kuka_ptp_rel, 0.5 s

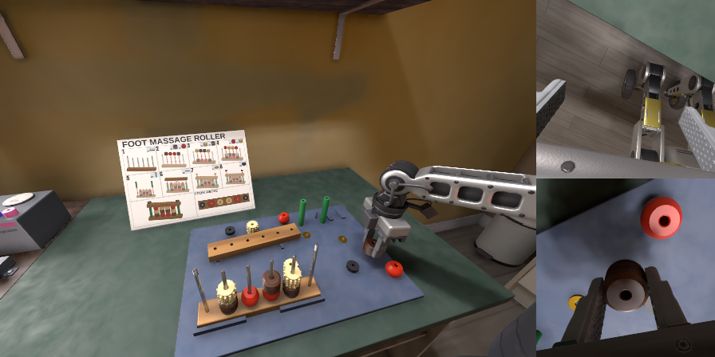R joints 88 99 -101 116 -95 78 -47, 298 -454 802, 0 0 -100, -90 43 0, 38. L joints 110 74 -77 129 -64 111 -119, 289 280 1016, 0 0 -100, 0 -100 0, 110. Torso joints 320. Base. Camera 119 -43 1217, 76 -41 -51, -48 -88 0

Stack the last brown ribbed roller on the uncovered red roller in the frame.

R: PTP_REL {A1 4.56, A2 -8.00, A3 10.51, A4 10.34, A5 7.03, A6 13.25, A7 17.96}
R: GRIP(29.6)
